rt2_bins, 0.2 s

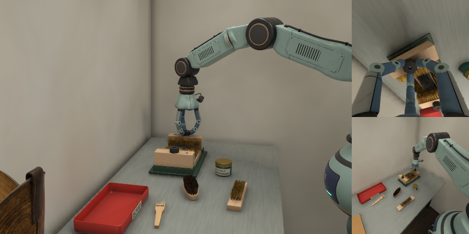R 583 -328 101, 0 0 -100, -48 88 0, 27, tips 0 -22 146, 18 11 146, -18 11 146. Base. Camera 357 1185 529, 17 -96 -24, -98 -18 1

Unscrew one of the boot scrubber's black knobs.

0 128 128 128 128 128 173 233 128 128 128 128 128 128 128 128 128 128 128 128
